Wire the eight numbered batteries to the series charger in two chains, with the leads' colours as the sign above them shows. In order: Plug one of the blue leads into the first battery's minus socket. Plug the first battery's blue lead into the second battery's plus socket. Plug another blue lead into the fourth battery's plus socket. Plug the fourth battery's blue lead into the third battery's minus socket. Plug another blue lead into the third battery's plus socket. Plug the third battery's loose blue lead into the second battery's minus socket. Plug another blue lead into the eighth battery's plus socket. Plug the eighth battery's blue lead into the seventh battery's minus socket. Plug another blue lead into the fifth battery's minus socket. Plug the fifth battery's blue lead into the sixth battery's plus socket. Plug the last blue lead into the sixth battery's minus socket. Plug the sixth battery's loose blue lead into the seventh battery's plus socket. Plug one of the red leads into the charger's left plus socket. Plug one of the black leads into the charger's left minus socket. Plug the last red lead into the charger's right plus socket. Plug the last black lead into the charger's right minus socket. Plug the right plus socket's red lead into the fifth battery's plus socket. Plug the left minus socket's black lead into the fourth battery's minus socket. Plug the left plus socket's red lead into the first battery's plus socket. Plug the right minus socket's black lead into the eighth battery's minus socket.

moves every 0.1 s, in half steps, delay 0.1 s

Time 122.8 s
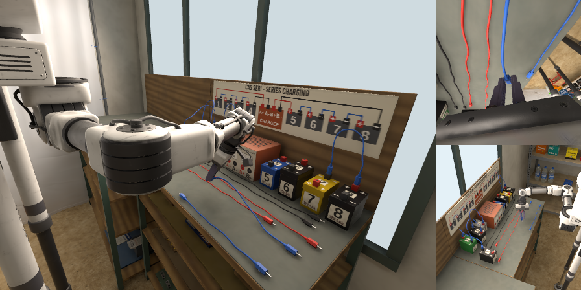C519 R492583404464592515462500407013e468528316

R541472511492474473500
R542474509492474473500
R543472510494476473500
R543474512496476472500
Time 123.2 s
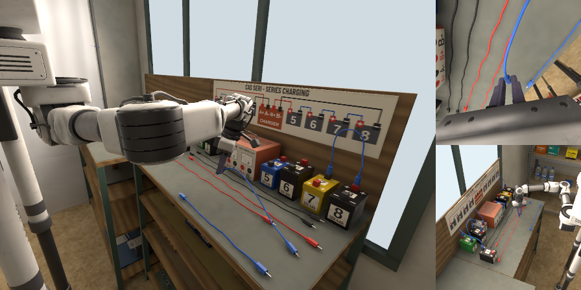C519 R501577406480598504480500402013e472519322

R543476512497476470500
R543476512498474471500
R545476512498474471500e500474508
R547478511500476471500e497476503
